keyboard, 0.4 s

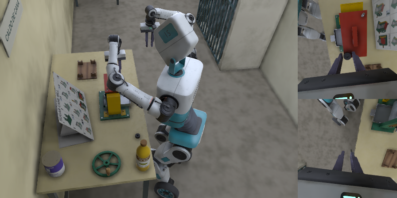R 48 1166 1598, 0 100 0, -99 0 -15, 24. L -170 1230 1367, 0 100 0, -98 0 -21, 39. Base. Camera 2251, 3 73 68, 100 -4 0

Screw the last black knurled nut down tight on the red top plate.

L> r36
